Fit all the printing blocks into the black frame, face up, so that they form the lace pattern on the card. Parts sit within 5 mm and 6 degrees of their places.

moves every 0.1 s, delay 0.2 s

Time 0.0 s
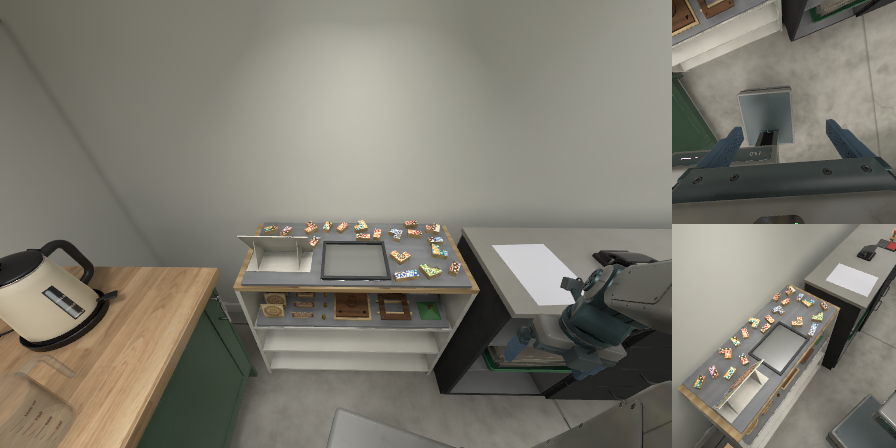C539 R602630298500600500596500471110e548520250

hold
B501500504
B502500514
B504500529
B507500544
R499500501 B509500556
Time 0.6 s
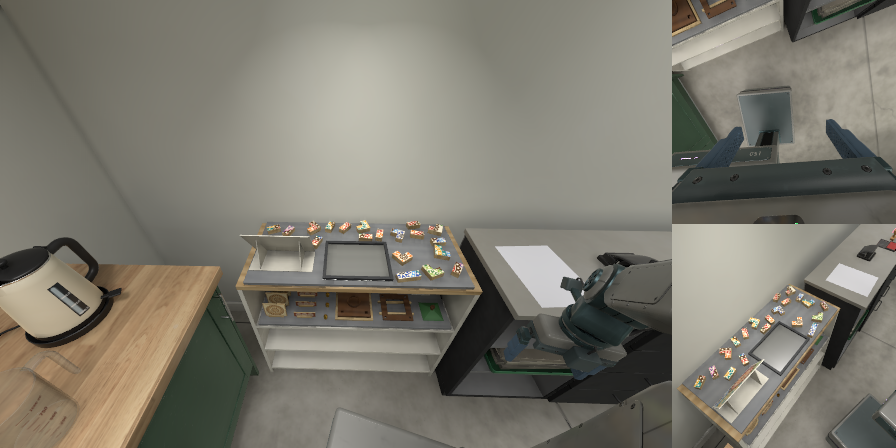C539 R602630298500600500596500471110e548520250

B510501565
B511501572
B512501576
B512501576
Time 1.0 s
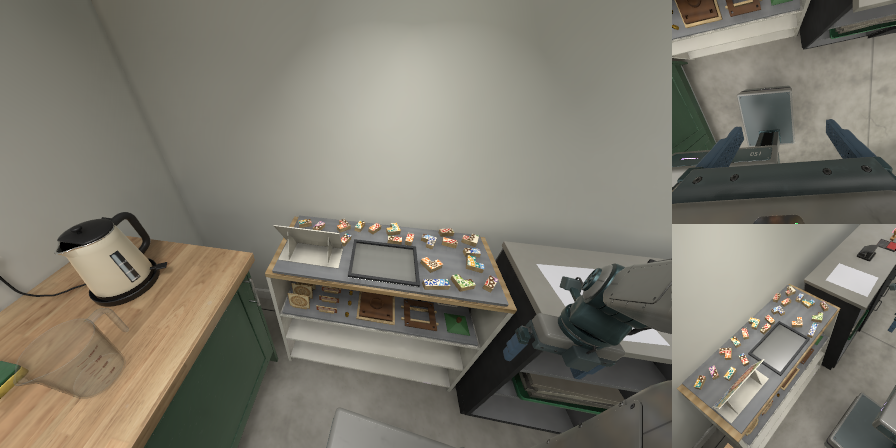C539 R602630298500600500596500471110e548520250

B511501574
B510501569
B509501561
B508501550
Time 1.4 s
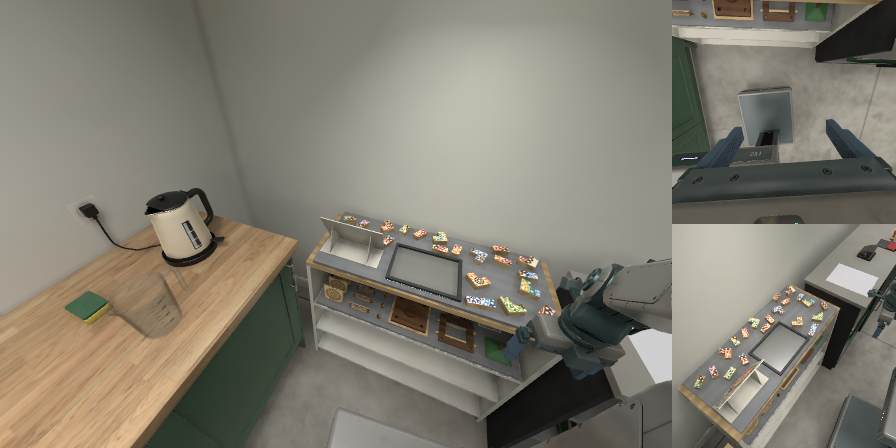C539 R602630298500600500596500471110e548520250

B506500537
B504500523
R501500499 B503500509
B508500497
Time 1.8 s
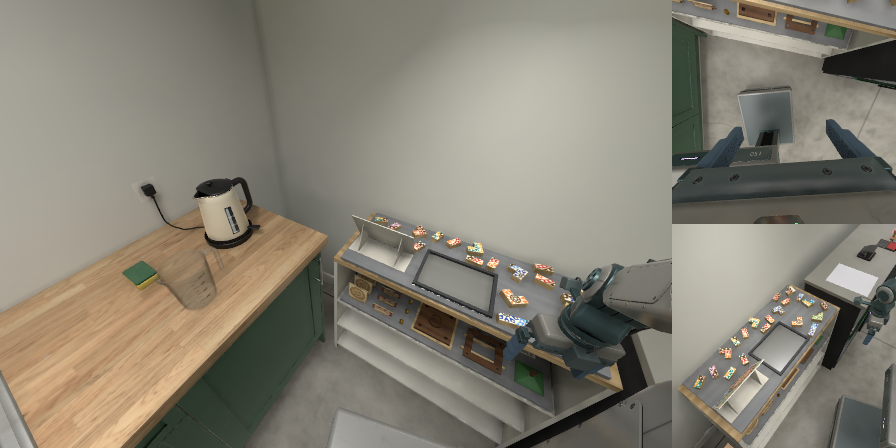C539 R602630298500600500596500471110e548520250

B519500486
B533499476
B545499468
R501500501 B555498464
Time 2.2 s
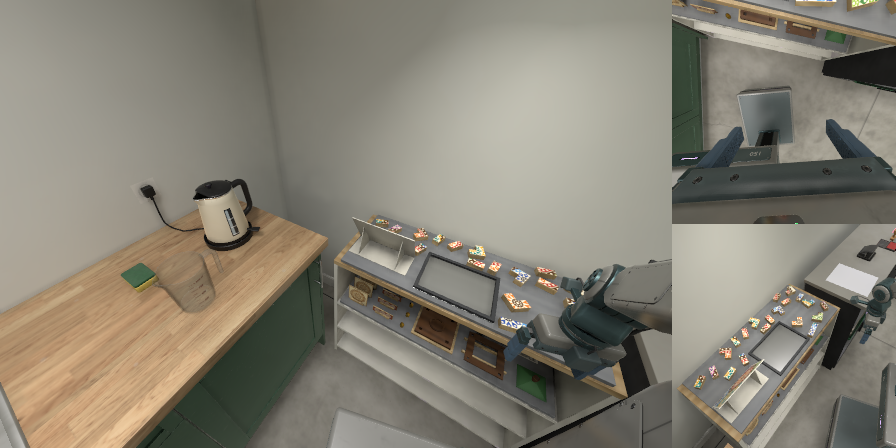C539 R602630298500600500596500471110e548520249

R501500500 B561498461
B563498459
B562498460
B558498462
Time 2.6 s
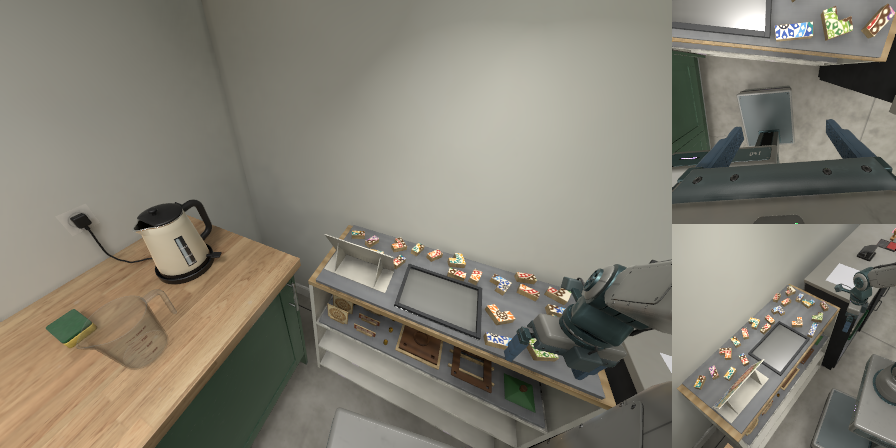C539 R602630298500600500596500471110e547520247

B551498467
B541499474
B529499483
R499499499 B515500491
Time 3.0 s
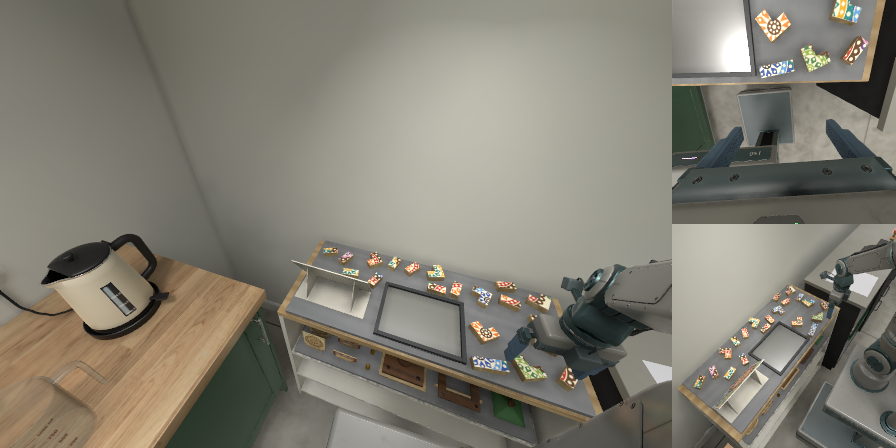C539 R602630298500600500596500471110e547520248

hold
hold
hold
hold
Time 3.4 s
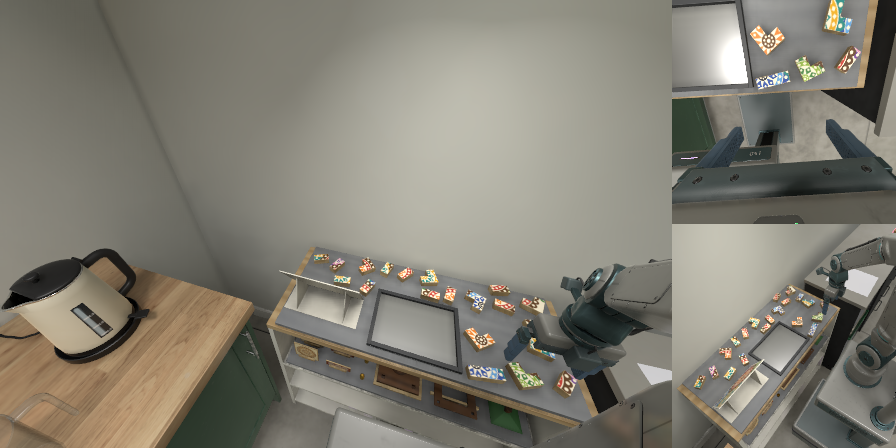C539 R602630298500600500596500471110e548520251

hold
hold
R496490506500498500500
R490482515500496500500
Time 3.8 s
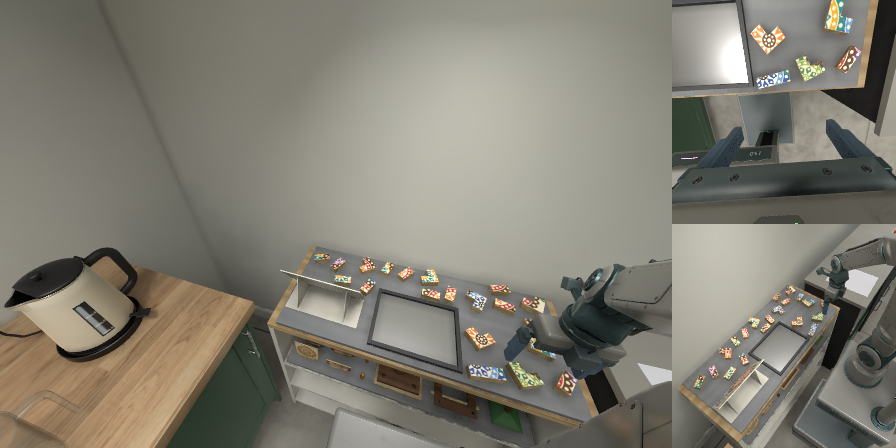C539 R602630298500600500596500471110e548520250

R479483531500492500500
R471490546500488500500
R466496554500486500500
R464499555500485500500
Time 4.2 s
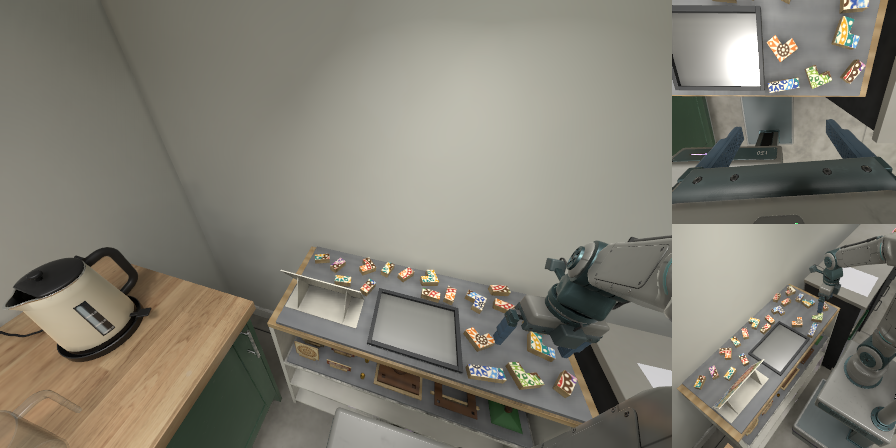C539 R596624307500600500598500479110e547520250

R464500554501485500500
R465500554501486501500
R465500554500486501500
R465500555500486500500
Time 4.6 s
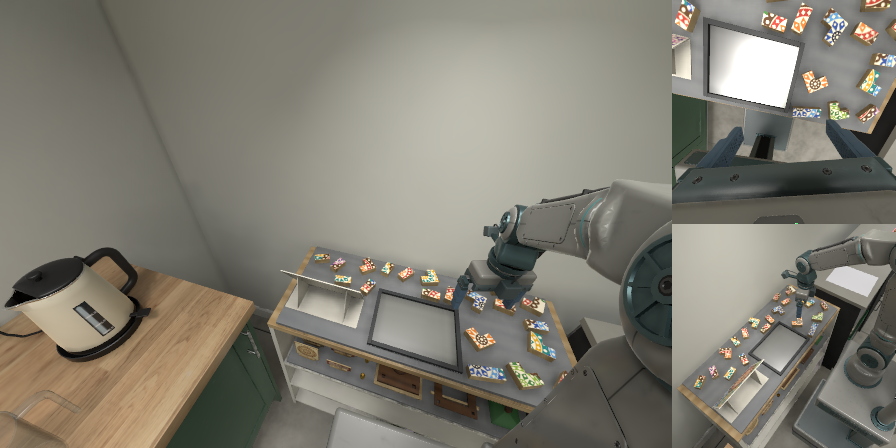C539 R582624331501600500600499501110e549521259

R465500555501485500500
R465500554501485500500
R465500554501486501500
R465501554501486501500
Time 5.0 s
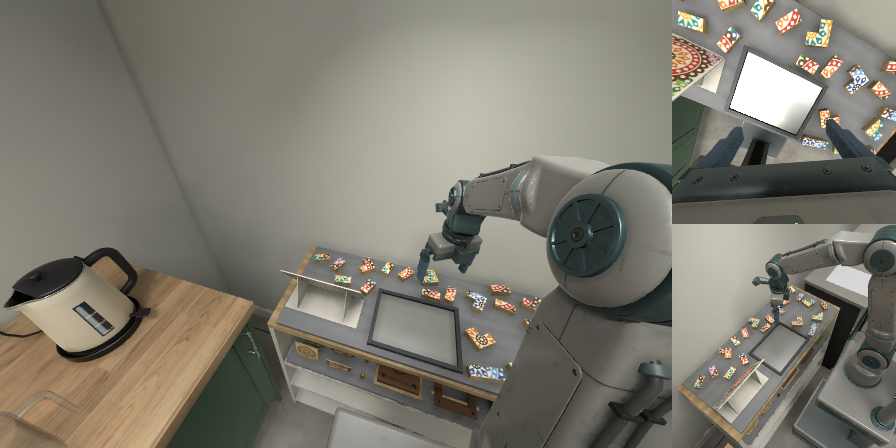C539 R567623354500600500598500522110e551525275

R468501550500487500500
R471503544500488500500
R480506531501492500500
R488509519501495500500
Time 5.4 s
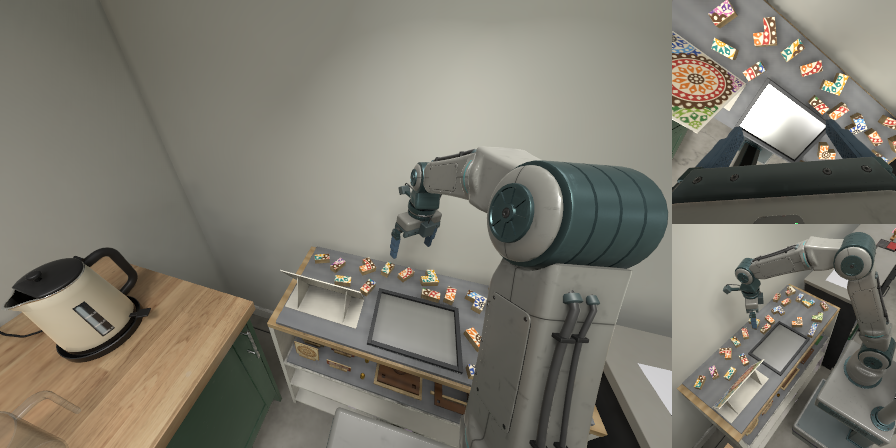C539 R553624376500600499591500541110e551532292

R495506508
hold
hold
hold
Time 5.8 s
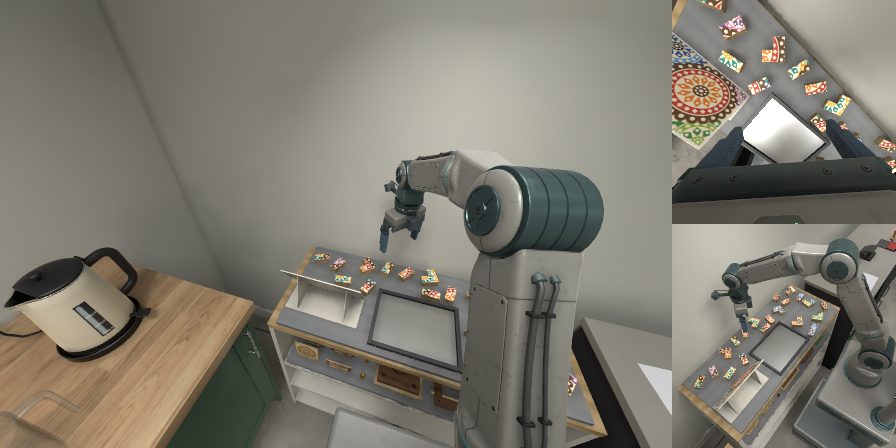C539 R548627384500600500588500547110e550537301

hold
hold
R502504512503490503461
R504509524506479506500
R505514530507472506500
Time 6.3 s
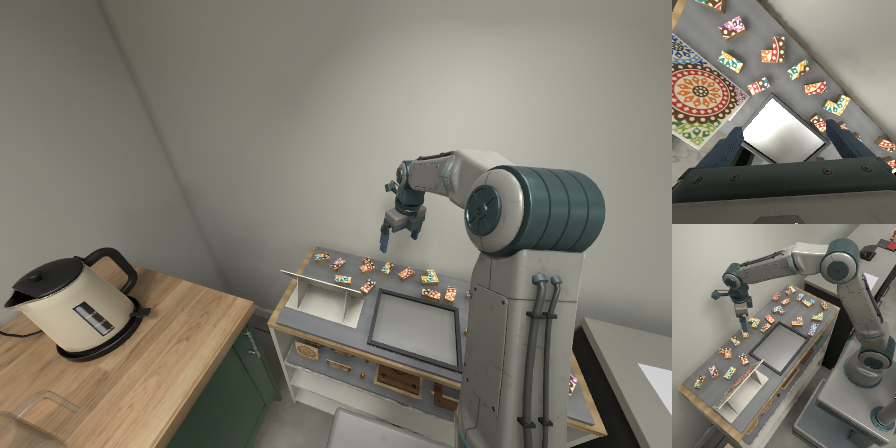C539 R548627384500600500588500547110e550537301

R503518530507471505500
R501526522505480503500
R501535514
R500538509
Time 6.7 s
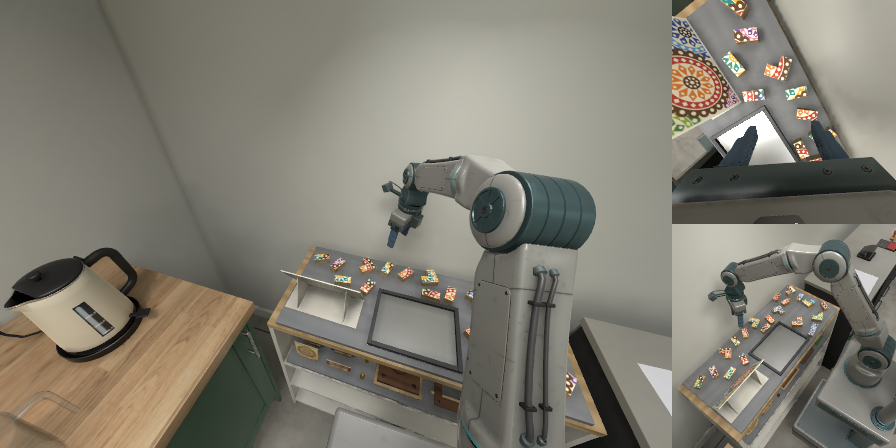C539 R550632395491599507566501575071e557543308

R500538508501500500500
R501538508
R501538508
R500538508
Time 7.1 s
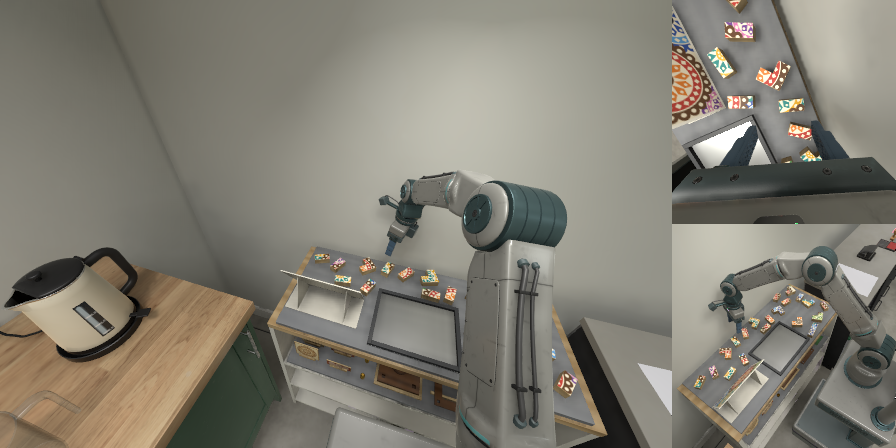C539 R550648400489599508560500580071e559551316

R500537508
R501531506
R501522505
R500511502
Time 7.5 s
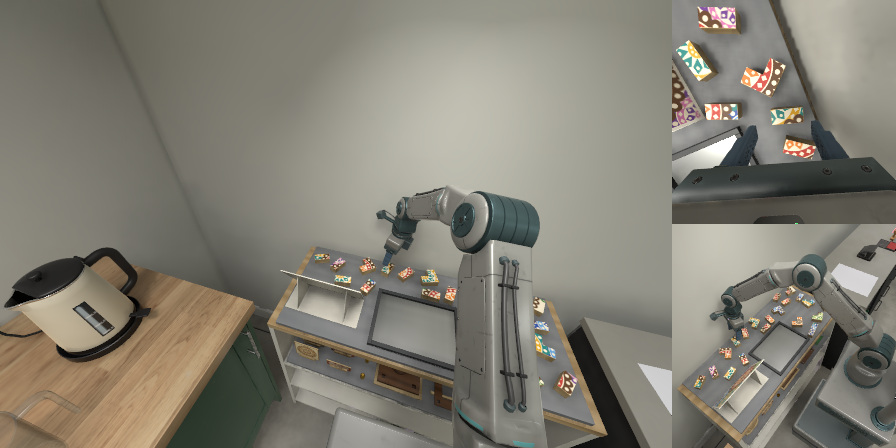C539 R550664403489599508560500580071e560560323

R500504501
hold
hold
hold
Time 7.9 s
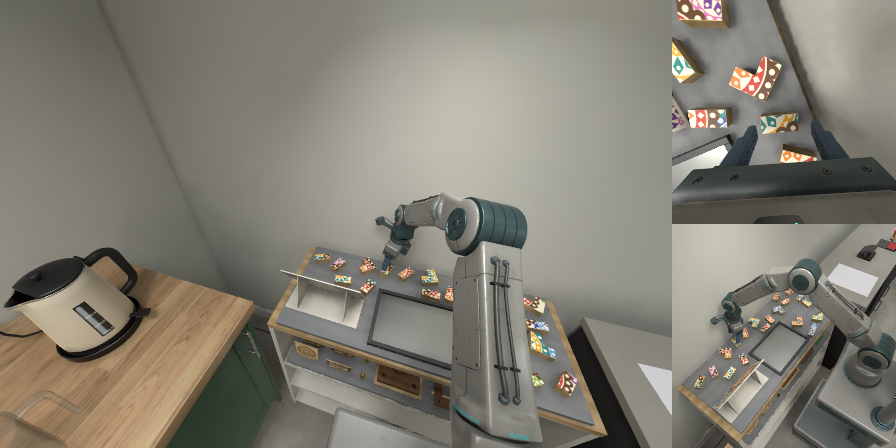C539 R551670404489599509560499580071e560564326

R498495497500492499470
R497492495501481498500
R495492493501468496500
R493495491501458494500
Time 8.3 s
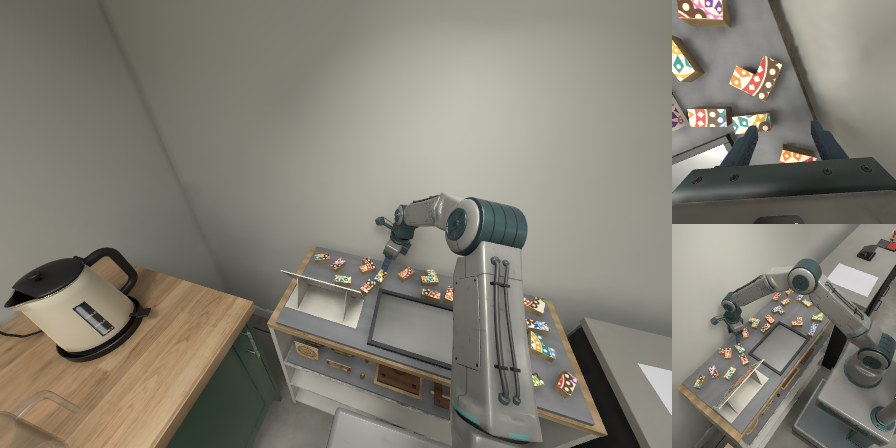C539 R550670404490599508557499582057e560563325

R491497490502453494500
R491499489501452494500
R492500489500452494500
R491501491500453495500
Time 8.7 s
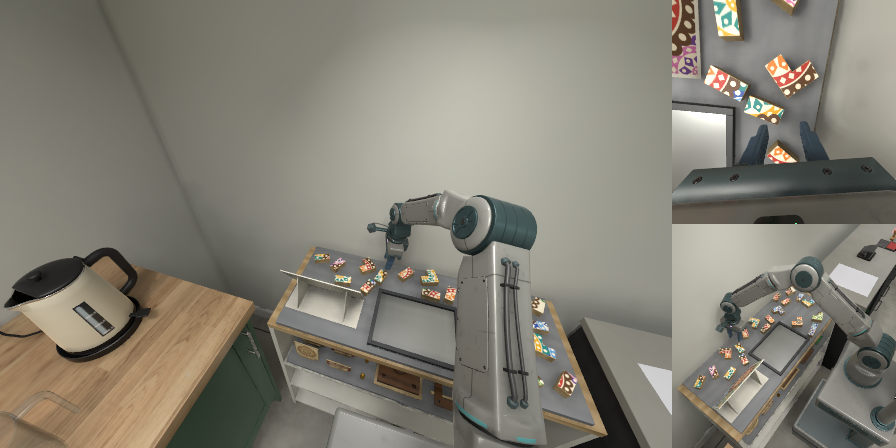C539 R548667401493600505504495600041e562562324

R492502491500457496500
R494503492499462497500
R495506494499472498500
R497509496499483499500
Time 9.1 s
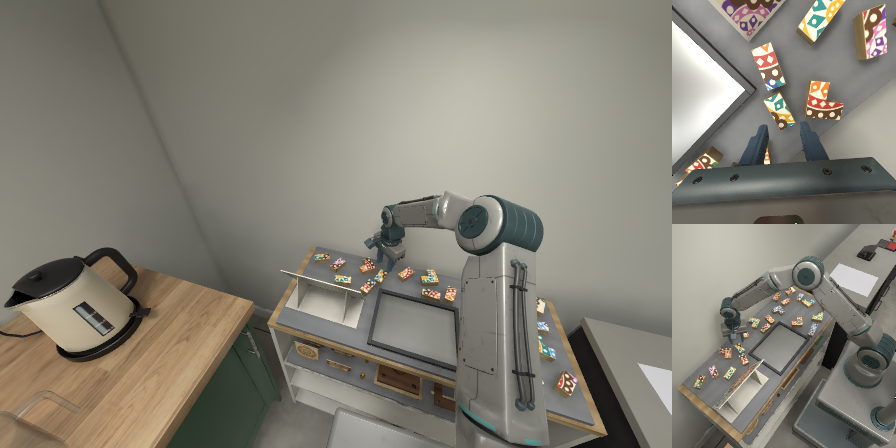C539 R544668397498600502440498580041e564562323

R498506498499492500500
hold
R500500500
hold
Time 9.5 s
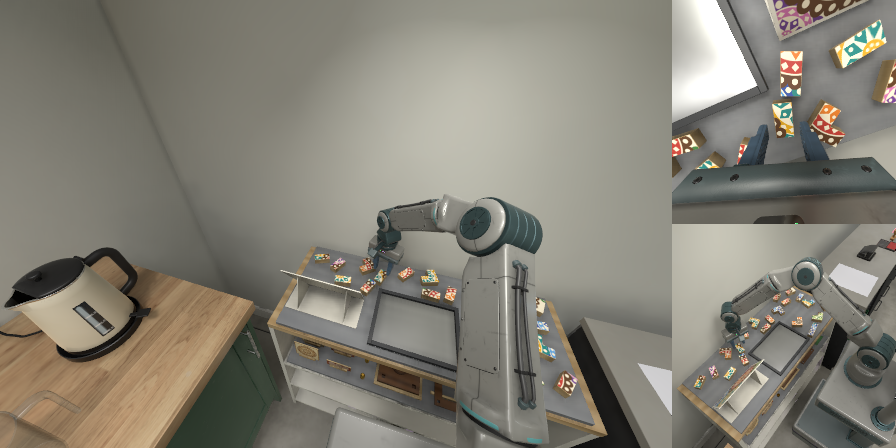C539 R542670395500600500419500559041e565564324

R500502500
R501509500500500499500
R501517500
R500520499
R500516500
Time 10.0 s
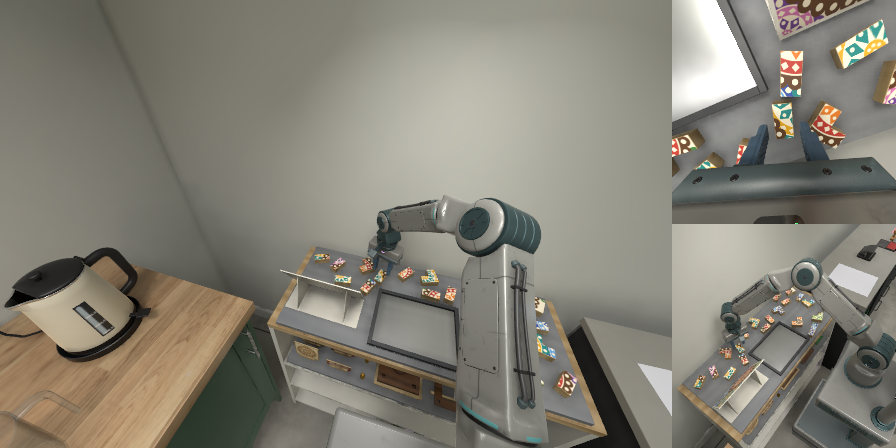C539 R542672395500600500419500558041e565565325

R500508500
hold
hold
hold
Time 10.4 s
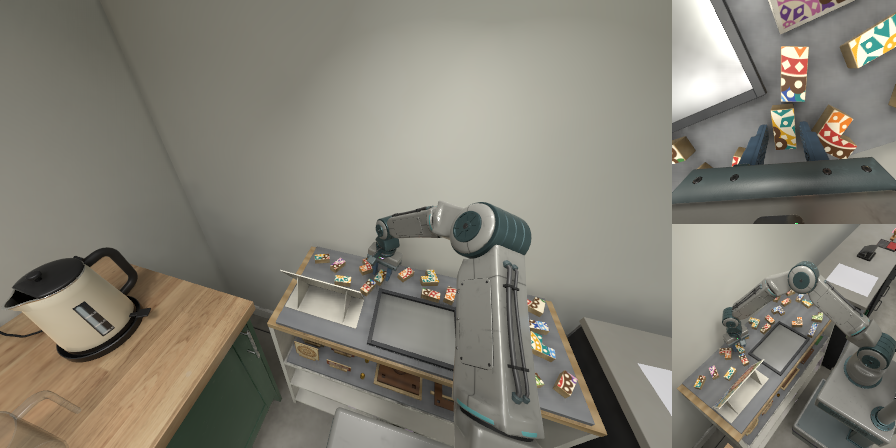C539 R543678395501600500419501558041e565568327

R500500500500500500460
hold
hold
hold
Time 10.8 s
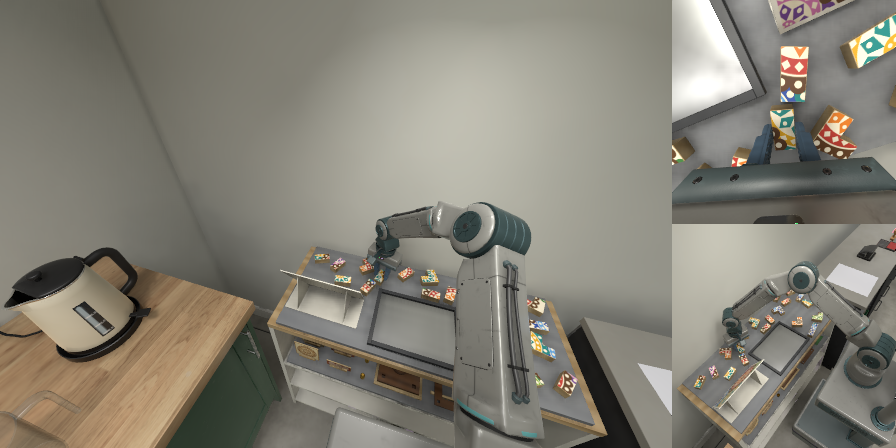C539 R542679395501600500419501558029e565568327

R500494500
R500482500
R500470494500507500500
R501461484500520500500
R502466474500534500500
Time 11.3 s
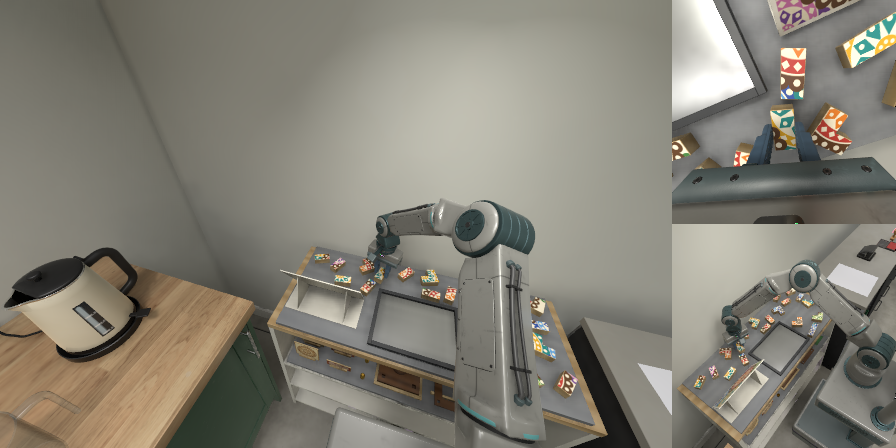C539 R542674394501600500419501559028e565566326

R503481467500544500500
R504496464500549500500
R506502464499551500500
R510502465499551500500
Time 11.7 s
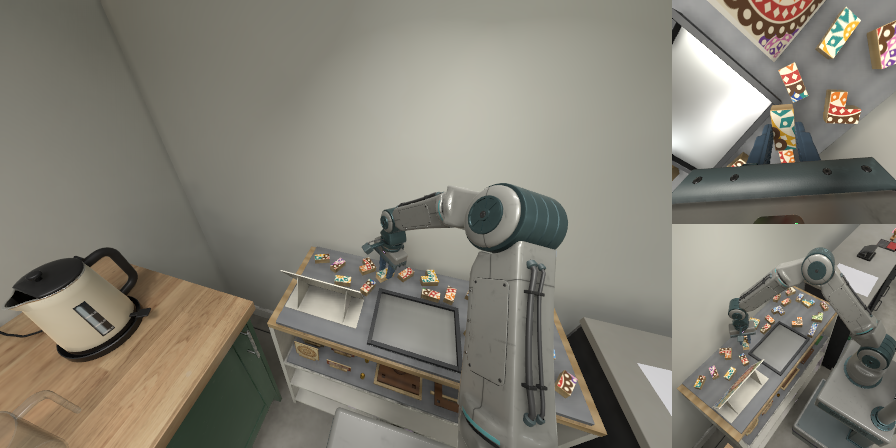C539 R543663383501600500461500592028e562552316

R516502467500551500500
R523501471500551500500
R530500475500551501500
R533499479500551500500
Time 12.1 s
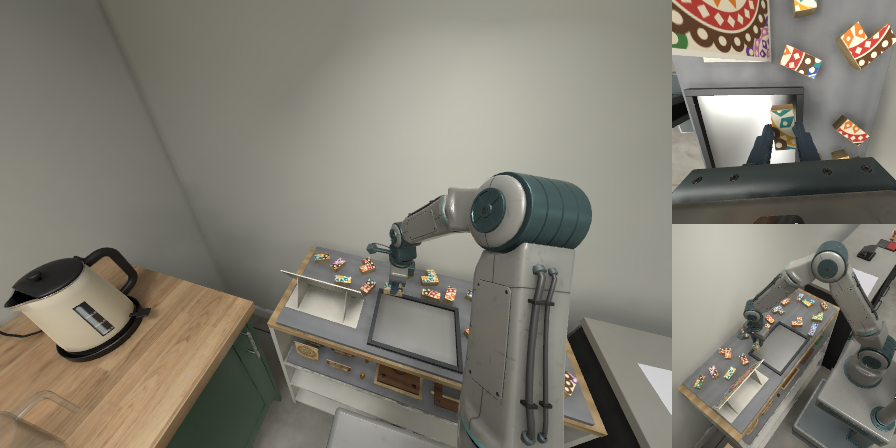C539 R548664369501600500534499594028e557543308

R533498480500551500500
R531497480499551500500
R531497481500550500500
R528501483500547500500
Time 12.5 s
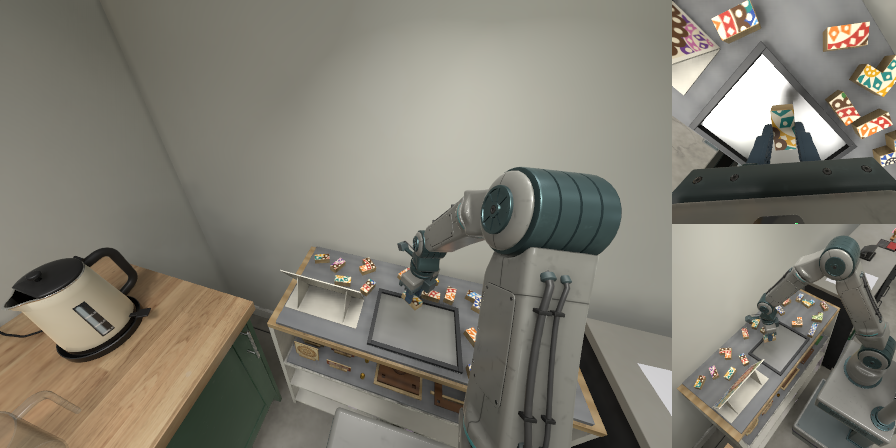C539 R562663359500600500589500545028e556538302

R524507485500542500500
R519512488500532500500
R512516493500520500500
R505513497500509500500
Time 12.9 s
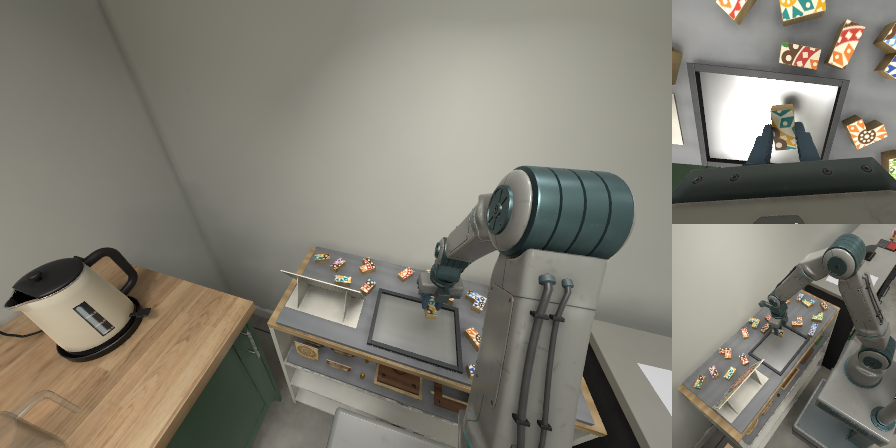C539 R573664352500600500598500481028e555536299

R501507499499503500500
hold
hold
R501504500
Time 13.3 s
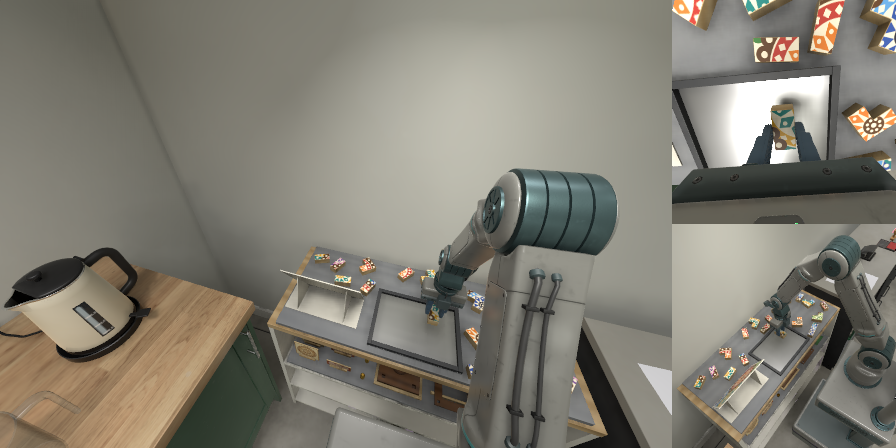C539 R575669350500600500595500468028e556539302

R501509501
R501512501
R500513500
R500512499
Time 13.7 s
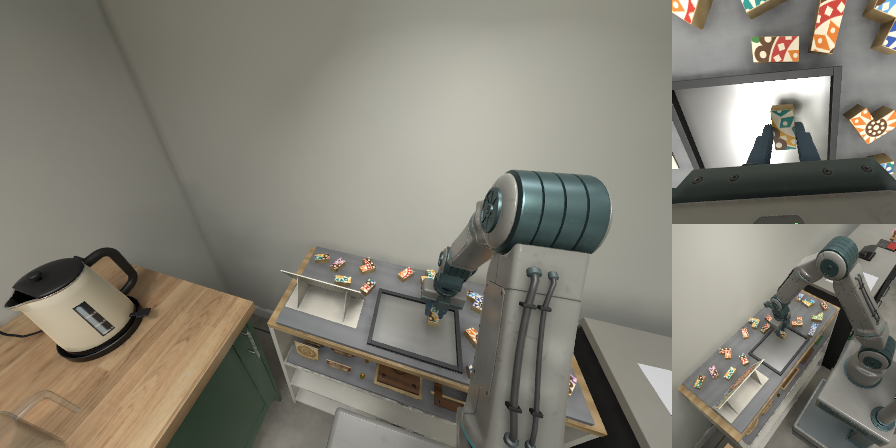C539 R575671351500600500595499468028e557540304

R500511500
R500508500
R500505500
hold
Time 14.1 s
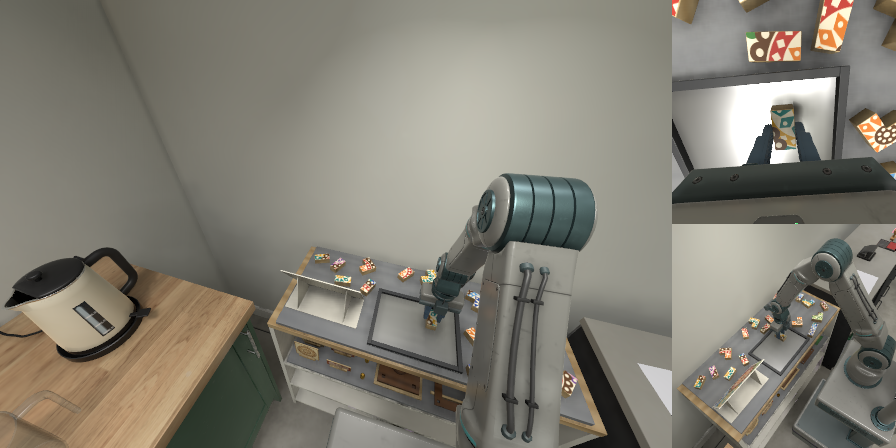C539 R575676351500600499595499468028e558543307

hold
hold
R500500500500500500510
R500500500501500500508
hold
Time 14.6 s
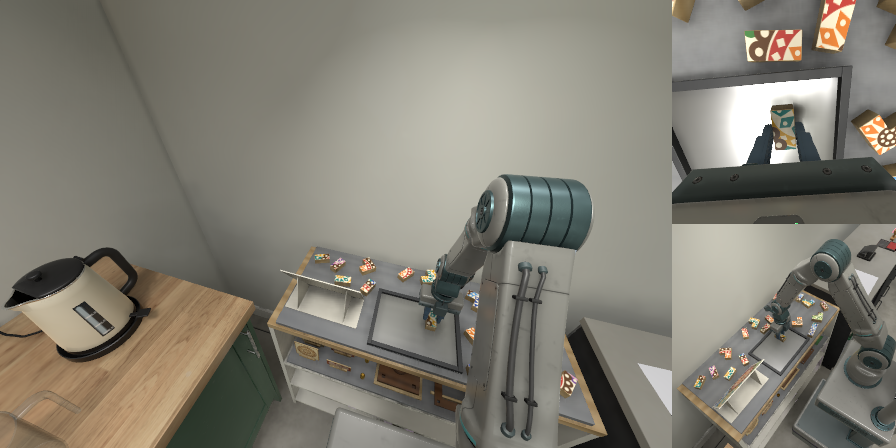C539 R575677351500600500595499468028e558543308

R500500500500500500500
R500493500
R499482501
R492472506500499500535
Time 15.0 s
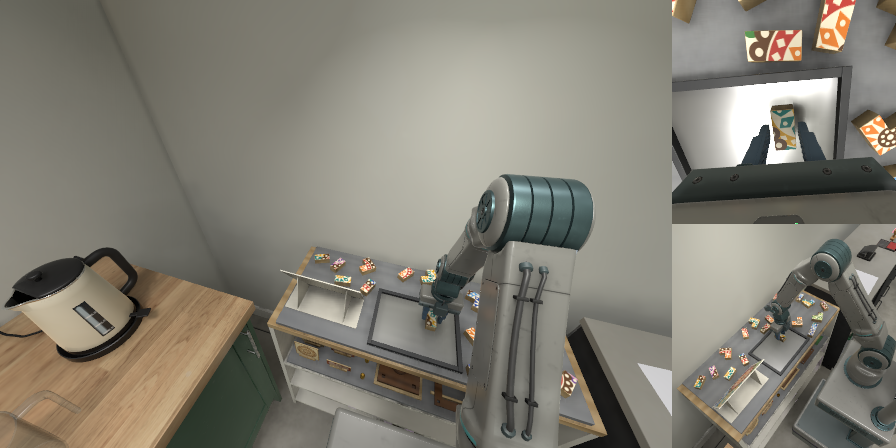C539 R575677351500600500595500468036e558543308

R479466515501497500500
R466472526502495500500
R456486532502494500500
R452497536502494500500
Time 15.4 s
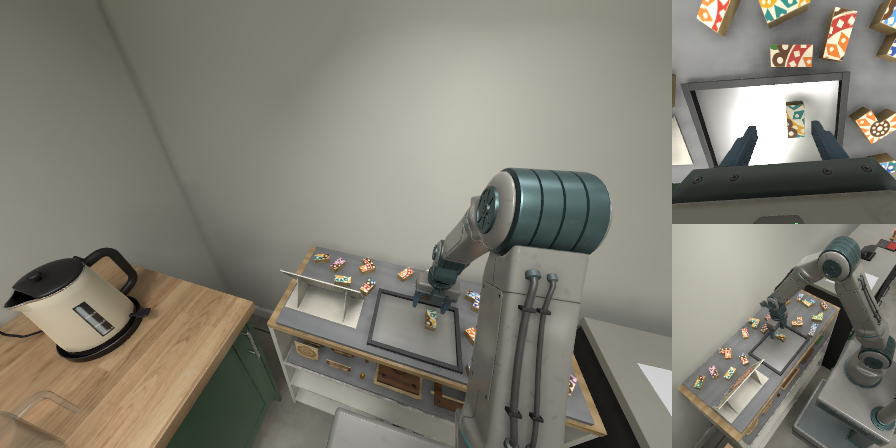C539 R569665355500600501596500471071e554538302

R451501538502494500500
R451500537502494500500e475514518
R451500537502493500500e474515517
R450500537502493500500
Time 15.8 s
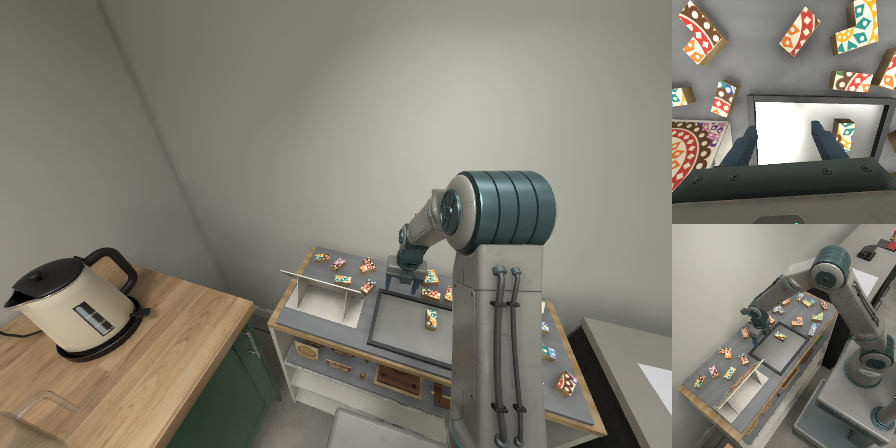C539 R550663371501600504598500480071e545540306

R451500537503493500500
R451500538503494501500
R451500537503494500500
R451500537503494500500
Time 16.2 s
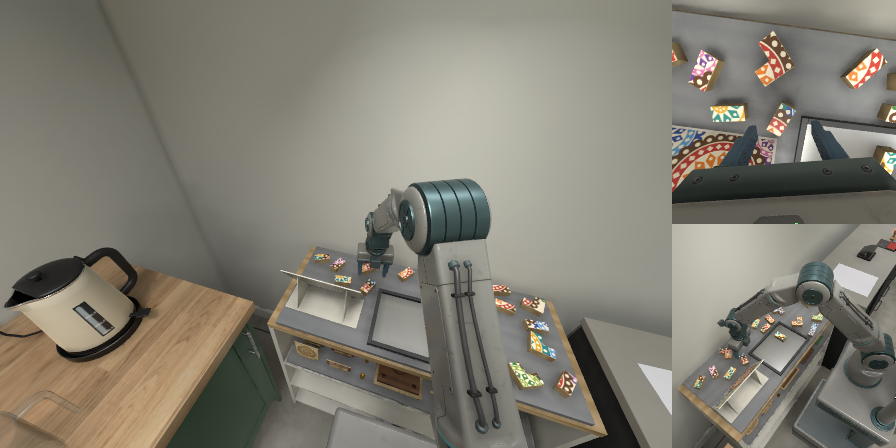C539 R529663387500600507599500490071e534548314

R451500537502493500500
R452500538502493500500
R452501538503493500500
R454504535503494500500
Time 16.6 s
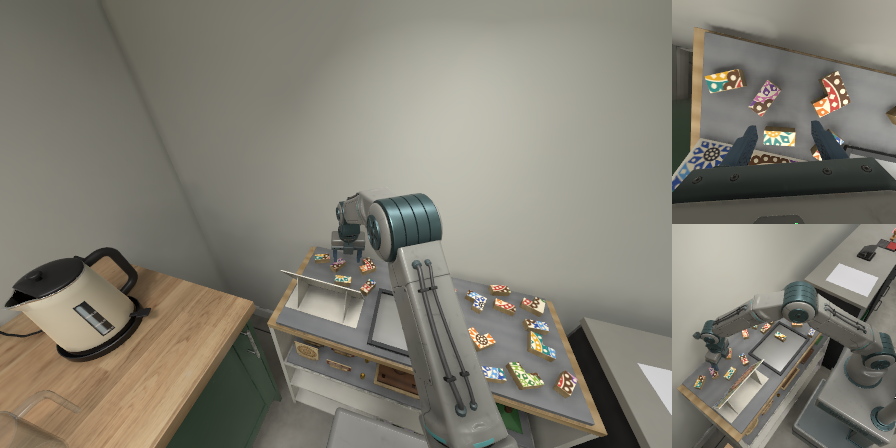C539 R508663403500600510600500499071e525559322

R460509531503495500500
R471514523502497500500
R485517513501498500500
R495514505
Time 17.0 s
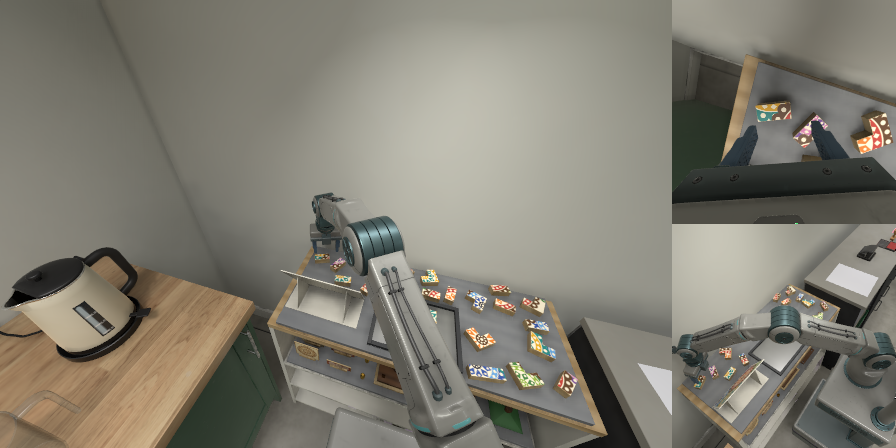C539 R490666417499599513600500508071e516576329

hold
hold
R500499500
hold
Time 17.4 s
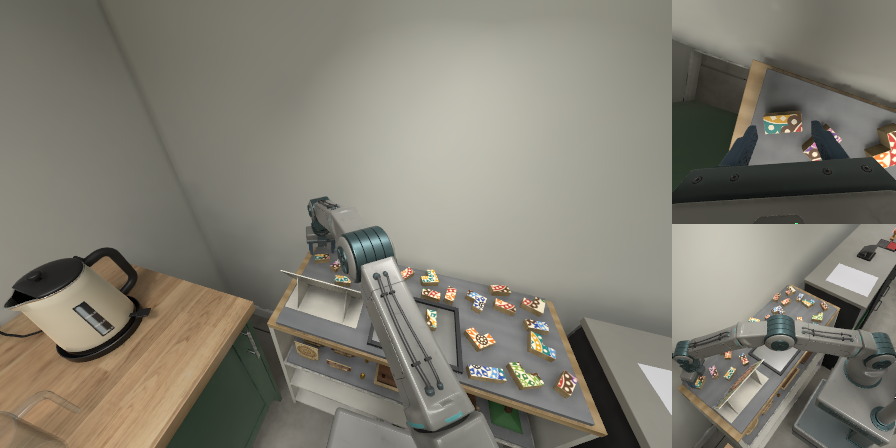C539 R487671420499599513600499509071e513584332

R500504500
R499512499
R499518499
R499518499
R500512500501500500500
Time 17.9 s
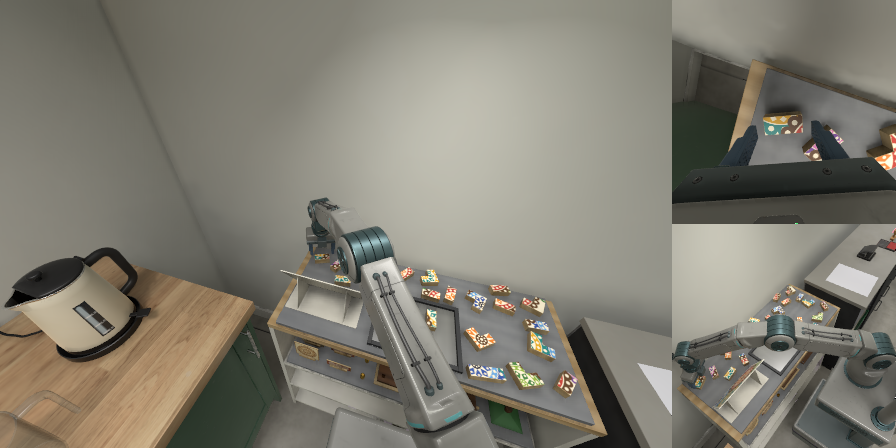C539 R487673420499599514600500509071e513585333

hold
hold
hold
R500500500500500500460
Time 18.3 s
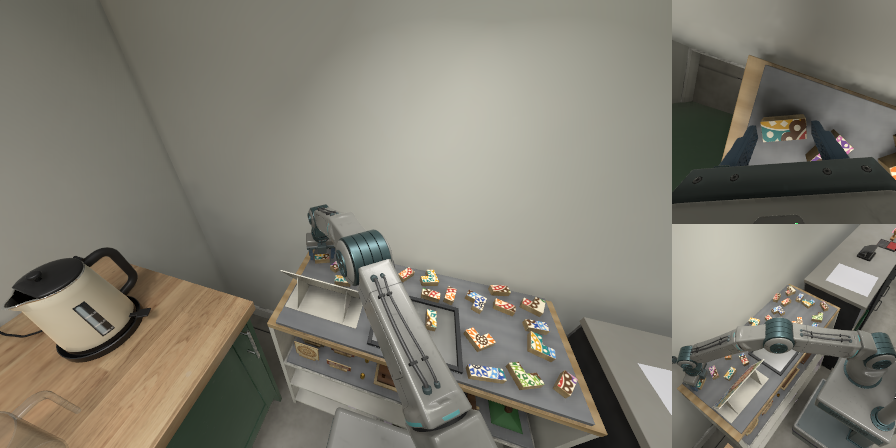C539 R487678419499599514600499509071e512588333

R500500500500500500460
R500500499500500500460
R500500499500500500490
R500494500500500500490
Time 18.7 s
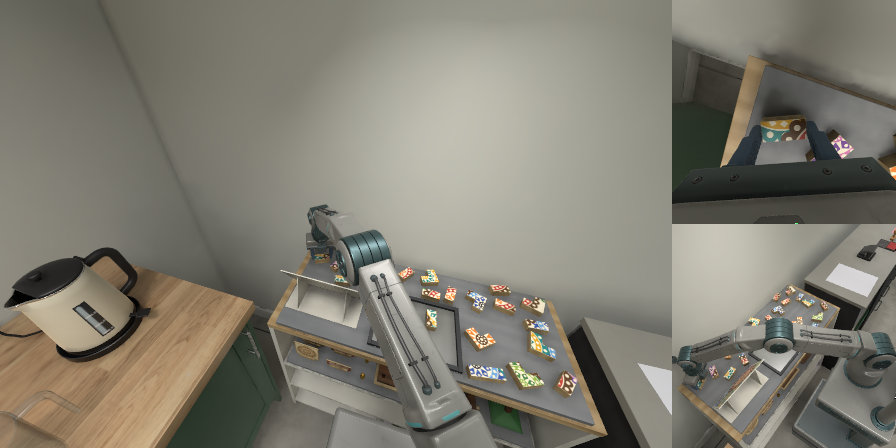C539 R487678420499599514600499509058e512588333

R500483500500500500490
R504468498500502500500
R511456492499507500500
R523458484498515501500
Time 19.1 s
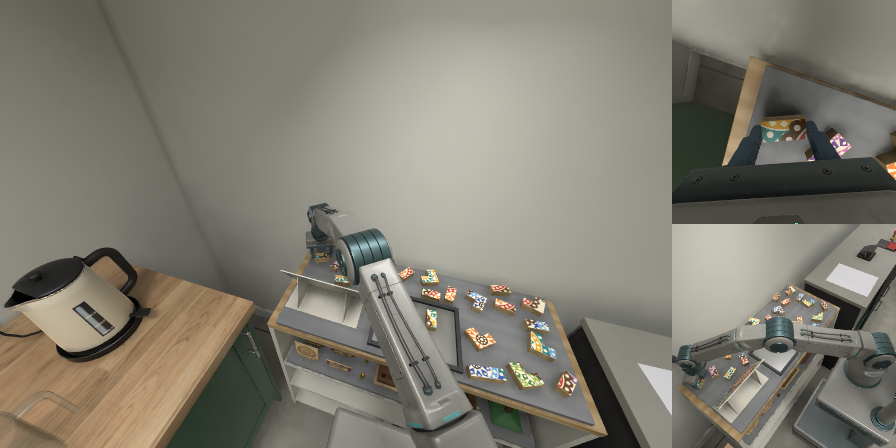C539 R486675419499599514600499509058e513586332

R537471475497524501500
R546486468497531501500
R549495465497534501500
R550499465497534501500
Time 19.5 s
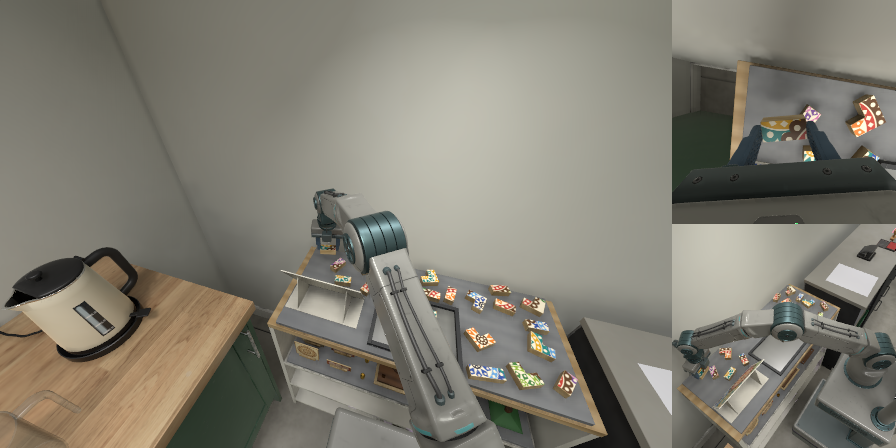C539 R496659413501599512599501488058e516569326

R550500465498534500500
R550500465498534499500
R550500465498533499500
R550500465498533499500
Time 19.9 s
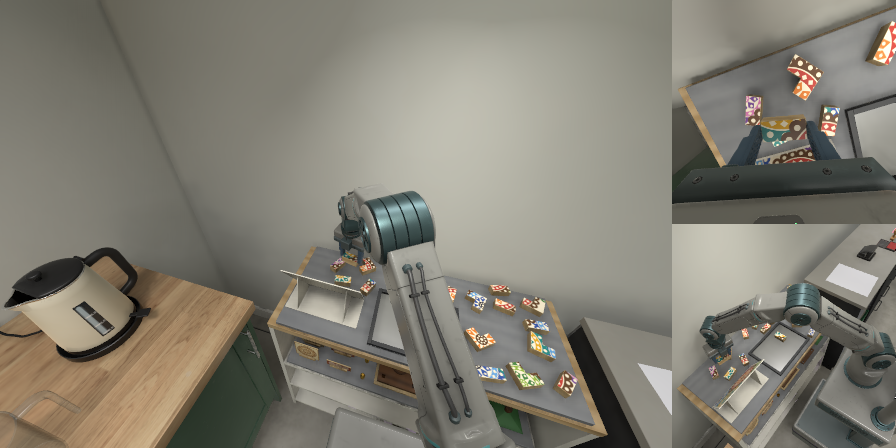C539 R517658398505600508581501441058e521555317

R551500465499534499500
R550499465500534498500
R550500466500534498500
R549500466500534497500
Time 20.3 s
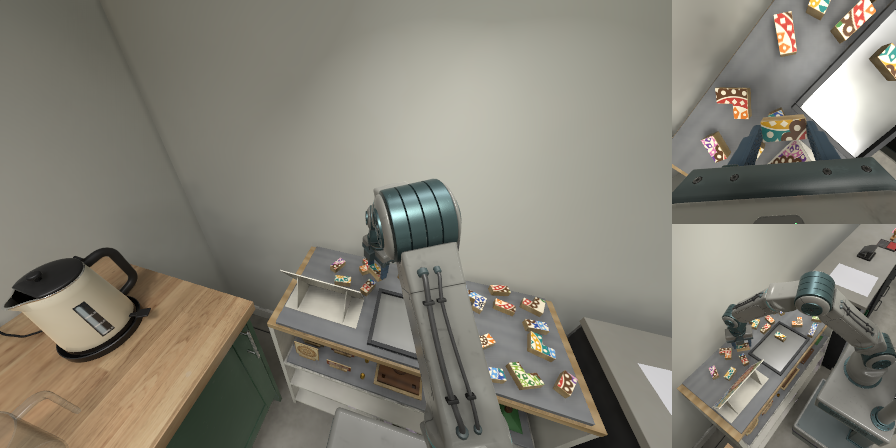C539 R538658383508600503542499409058e525547311

R550501466500533497500
R544507469500529497500
R536518475500524498500e501506507
R524523484500516498500e499510512
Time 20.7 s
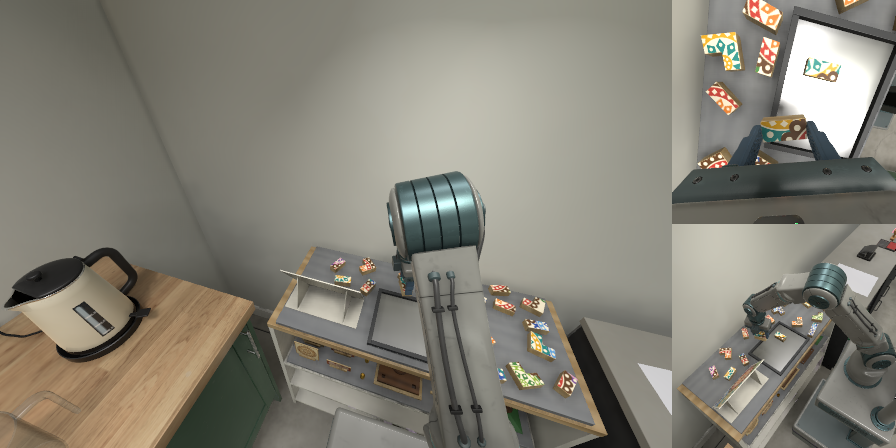C539 R559658368512599499493499400058e528542306

R511522492500508498500
R504515497
hold
hold
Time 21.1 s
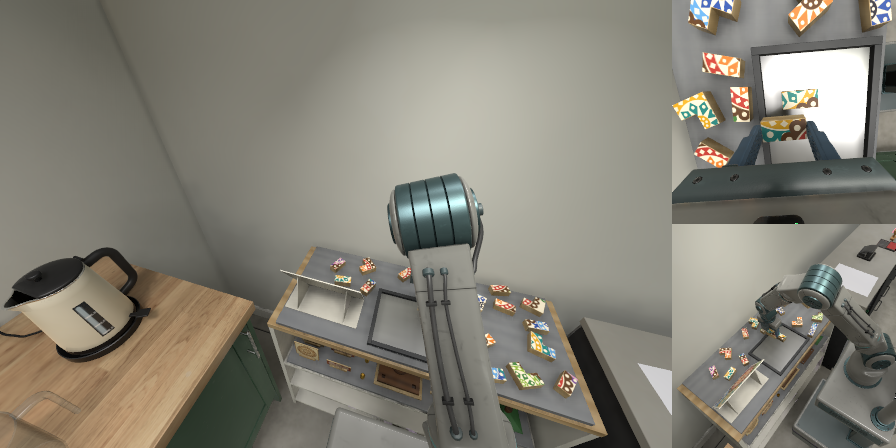C539 R570666360514599495468500405058e529545310

hold
hold
R500504501
R500507501
R500508501
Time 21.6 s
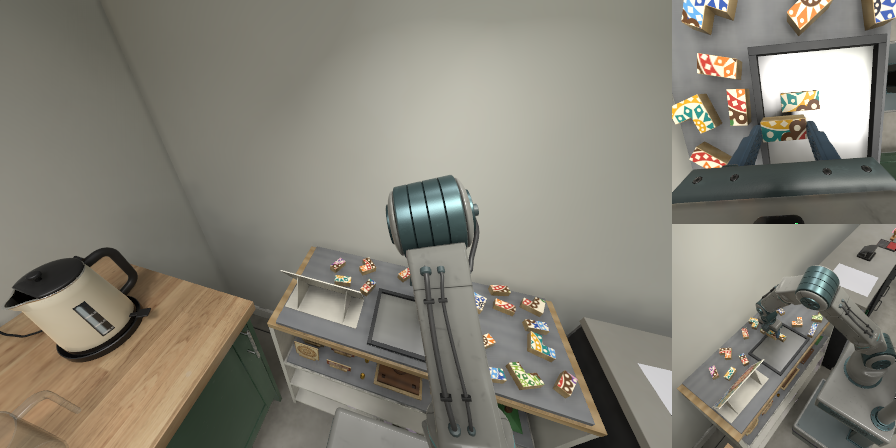C539 R570668360514599496468500405058e529546311

R500507500
R500507500
R501507500
R501506500
